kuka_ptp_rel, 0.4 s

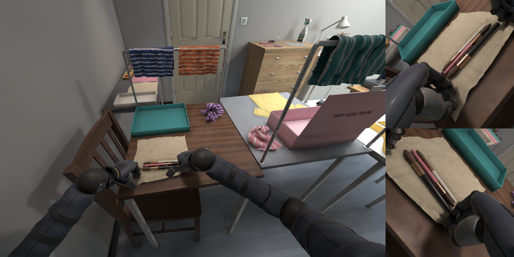R joints 35 22 -51 108 20 -80 37, 524 -39 794, 3 1 -100, 94 33 3, 0, tips 18 50 119, 17 61 125, 5 42 123, -12 48 122, -28 50 109. L joints 19 36 -29 116 29 -70 21, 518 169 795, 9 -4 -99, -93 35 -10, 7, tips 16 -38 123, 21 -60 125, 4 -61 125, -13 -61 122, -27 -62 109. Torso joints 637. Base. Head -9 40. Camera 134 -13 1359, 76 -12 -64, -16 -99 0

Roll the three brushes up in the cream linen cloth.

L: PTP_REL {A1 -0.33, A2 -0.08, A3 0.10, A4 -0.03, A5 -0.65, A6 1.12, A7 -0.03}
L: GRIP(0.0)
L: SET_thumb({thumb_x 4.4, thumb_y -38.4, thumb_z -19.9})
L: SET_index({index_x -1.2, index_y 20.1, index_z -9.0})
L: SET_middle({middle_x 0.9, middle_y 10.6, middle_z -4.5})
L: SET_ring({ring_x 0.0, ring_y 3.3, ring_z 0.0})
L: SET_little({little_x 0.1, little_y 3.7, little_z 0.0})
